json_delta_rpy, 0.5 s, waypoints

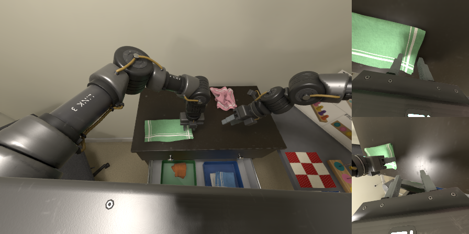R 450 -231 512, 8 49 -87, 23 -86 -46, 50. L 466 -55 411, 0 4 -100, 10 -99 -4, 40. Base. Camera 120 3 1050, 54 2 -84, 4 -100 0

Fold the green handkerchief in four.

{"right": {"position": {"x": 0.1, "y": 0.1, "z": 0.1}}, "left": {"position": {"x": -0.7, "y": 0.5, "z": -9.1}}, "base": {"forward": 0.2, "left": 0.0, "turn_left": 0.0}}
